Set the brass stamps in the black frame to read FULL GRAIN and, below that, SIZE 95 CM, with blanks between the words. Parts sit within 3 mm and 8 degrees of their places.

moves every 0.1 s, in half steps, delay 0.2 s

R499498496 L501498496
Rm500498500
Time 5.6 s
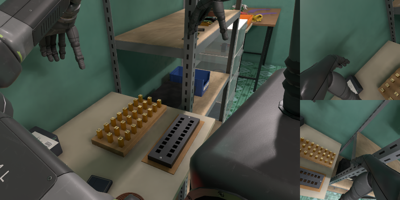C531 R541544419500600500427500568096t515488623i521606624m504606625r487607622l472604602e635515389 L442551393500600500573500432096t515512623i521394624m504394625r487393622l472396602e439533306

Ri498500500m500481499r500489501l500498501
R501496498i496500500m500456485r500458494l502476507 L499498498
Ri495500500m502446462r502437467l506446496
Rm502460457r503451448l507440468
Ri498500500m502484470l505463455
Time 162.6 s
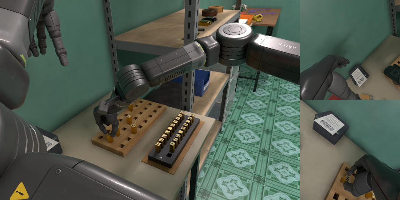C531 R461611387500600500414500550009t515530624i515563626m507543574r490540566l478539559e556548401 L442539367500600500573500432096t515512623i521394624m504394625r487393622l472396602e461532284

R504504499t500501500i500499500
Rt501504499i501495498m500500499r500500499
Rt501508497i502491496m500500497r500500497l501500497
R502490501t501510497i502490496
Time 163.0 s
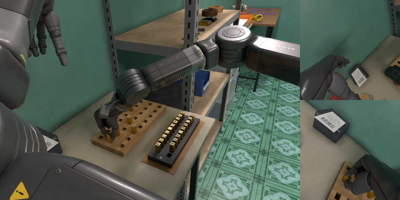C531 R461614388500600500414500550003t515533624i516558626m507543574r490540566l478539559e556550401 L442539367500600500573500432096t515512623i521394624m504394625r487393622l472396602e461532284

R502476499m500500497r500500497
R502454499t501511497m500500497r500500497l501500498
R506442498m500500497r500500497l501501498e506468500
R519440494m500500497r500500497l500500498e514462506
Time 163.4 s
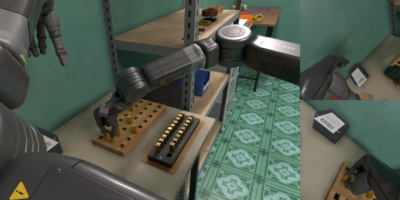C531 R461612388500600500414500550002t515533624i517557625m507544571r490540563l479539556e556549401 L442539368500600500573500432096t515512623i521394624m504394625r487393622l472396602e461532284

R538448487t501510497m500500497r500500497l500500498
R562462477
R583474469500502500500m500500497r500501498l500501498
R600488464e555474532
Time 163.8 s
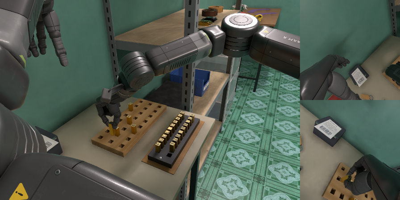C531 R466601386500600500414500550002t515534624i517557625m507544567r490540559l479540553e559542403 L442539367500600500573500432096t515512623i521394624m504394625r487393622l472396602e461532284

R607494460500502500500e557480531
R611498459m500501498r499501499l500501499e556480527
R610500457500502500500
R601500462
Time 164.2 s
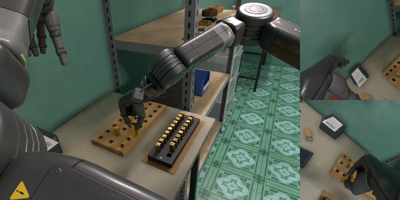C531 R483599380499600501414499551002t515534624i517557625m507544565r490541558l479540552e571537409 L443538368500600500573500432096t515512623i521394624m504394625r487393622l472396602e461532284

R588500466r500501499
R565506474
R545516483502500499500
R522530491e499508502
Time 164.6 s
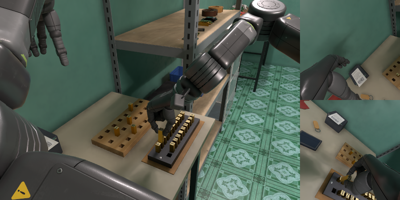C531 R504599372499600501415498552002t515534624i517557625m507545563r490542557l478541551e580535414 L443539368500600500573500432096t515512623i521394624m504394625r487393622l472396602e461532284

R509536495
R501534498
R501526498
R502514499
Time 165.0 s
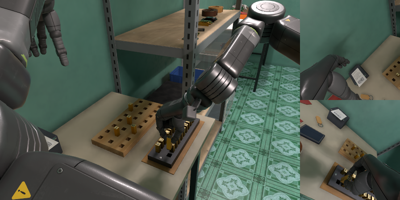C531 R509606370499600502415498552002t515534624i517557625m507545563r490542556l478541551e581536415 L442539368500600500573500432096t515512623i521394624m504394625r487393622l472396602e461532284

hold
hold
hold
R500504500499504498500
R499510498499508496500
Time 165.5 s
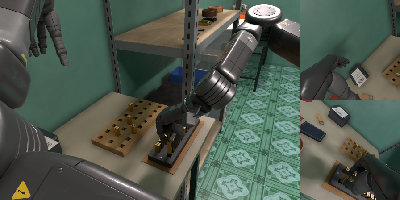C531 R509608370499600502415498552002t515534624i517557625m507545563r490542556l478541551e580539415 L443539368500600500573500432096t515512623i521394624m504394625r487393622l472396602e461532284

R499516498499506496500
R499516498
R502510499
hold
